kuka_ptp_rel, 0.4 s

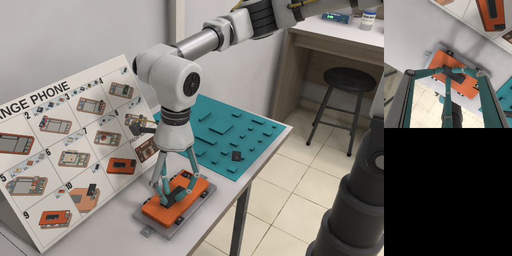R joints 68 -2 -91 81 -112 81 -5, 386 223 48, 0 9 -100, -3 -100 -9, 24, tips 0 -20 199, 15 10 201, -15 9 201. Torso joints 434. Base. Camera 50 680 626, 43 -70 -56, -84 -54 3

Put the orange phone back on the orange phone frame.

GRIP(31.0)
SET_index({index_x 14.9, index_y 3.4, index_z 1.7})
SET_middle({middle_x -16.5, middle_y 3.7, middle_z 2.0})
